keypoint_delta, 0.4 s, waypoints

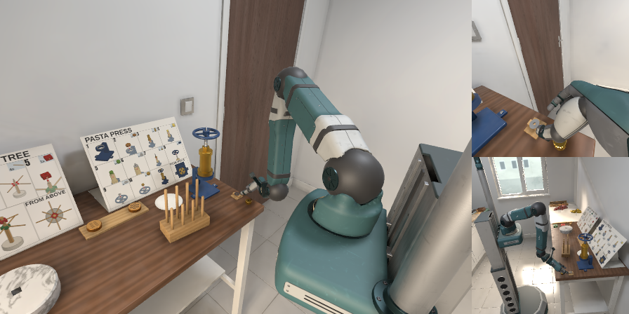R 91 615 907, -65 67 36, 48 0 88, 22, tips 15 21 124, 15 73 126, 6 43 74. Base. Camera 1528, 4 45 89, 100 -8 0

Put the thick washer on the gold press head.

R471535522501501494494501488t499500500i500500500m500500500 B500500500
